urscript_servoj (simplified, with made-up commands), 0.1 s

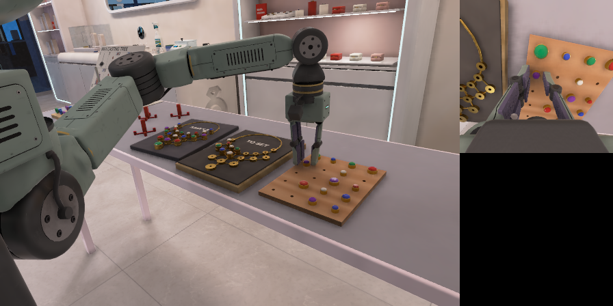R joints -14 105 85 89 75 95 116, 688 -291 36, 0 0 -100, -21 -98 0, 25. Torso joints 577. Base. Camera 23 -373 346, 85 35 -40, 35 -93 -9
servoj([-0.2444, 1.8392, 1.4906, 1.5578, 1.3051, 1.6497, 2.0198])
rq_move(202)
set_torso([0.577])
set_base([0.000, 0.000, 0.0000])

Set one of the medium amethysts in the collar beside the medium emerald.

servoj([-0.2465, 1.8321, 1.4973, 1.5631, 1.3118, 1.6414, 2.0180])
set_base([0.000, 0.000, 0.0001])
